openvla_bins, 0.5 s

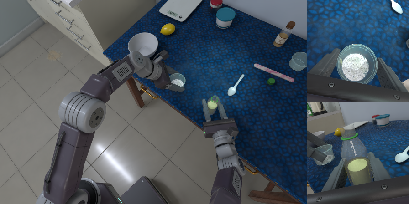R 235 0 759, -8 -82 57, 99 -15 -7, 43. L 109 -93 829, 69 16 70, 24 87 -43, 76. Camera 774, -12 -41 -91

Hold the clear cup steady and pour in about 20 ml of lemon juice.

128 128 128 128 128 128 99 138 152 127 132 137 148 175
